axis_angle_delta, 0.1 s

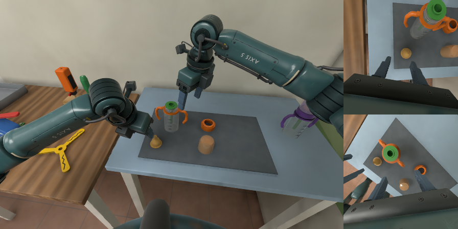R 519 -98 167, 11 9 -99, 67 -74 1, 74. L 456 62 96, 36 -19 -91, -43 -90 2, 52. Base. Camera 113 -7 472, 74 -6 -67, -8 -100 0

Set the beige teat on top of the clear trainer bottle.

right position: -0.4 -0.7 0.3; rotation: -0.21 0.02 0.98 1.9
left position: 0.3 -2.4 -2.7; rotation: 0.81 -0.56 0.17 0.8
base: 0.0 0.0 0.0
